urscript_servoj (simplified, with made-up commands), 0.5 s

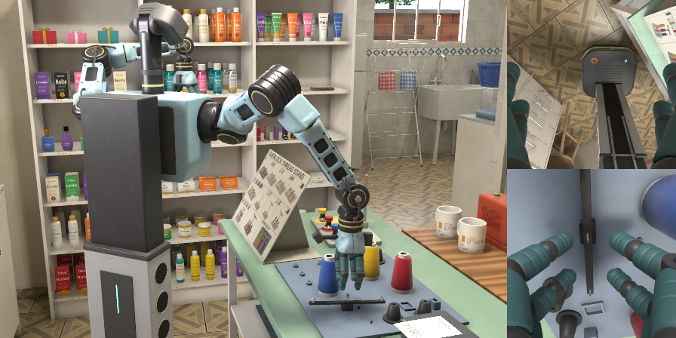R joints 53 142 -120 108 115 -34 -81, -15 -589 87, 1 0 -100, 91 41 1, 28, tips 19 -22 131, 19 22 131, -19 22 131, -19 -22 131. L joints 128 34 -106 88 -59 97 -38, 471 147 418, 0 0 -100, 0 -100 0, 112, tips 19 66 131, 19 -66 131, -19 -66 131, -19 66 131. Torso joints 734. Base. Camera -1237 -873 672, 89 39 -24, 40 -92 -1
right: servoj([0.9322, 2.4788, -2.0869, 1.8768, 2.0131, -0.6001, -1.4141])
right: rq_move(191)
right: set_thumb([0.019, -0.022, 0.131])
right: set_index([0.019, 0.022, 0.131])
right: set_middle([-0.019, 0.022, 0.131])
right: set_ring([-0.019, -0.022, 0.131])
left: servoj([2.2356, 0.5950, -1.8549, 1.5396, -1.0337, 1.6979, -0.6704])
left: rq_move(0)
left: set_thumb([0.019, 0.066, 0.131])
left: set_index([0.019, -0.066, 0.131])
left: set_middle([-0.019, -0.066, 0.131])
left: set_ring([-0.019, 0.066, 0.131])
set_torso([0.734])
set_base([0.000, 0.000, 0.0000])

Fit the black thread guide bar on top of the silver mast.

right: servoj([0.9266, 2.4185, -2.1445, 1.8486, 2.0196, -0.5283, -1.4194])
left: servoj([2.2360, 0.5936, -1.8547, 1.5382, -1.0330, 1.6994, -0.6703])
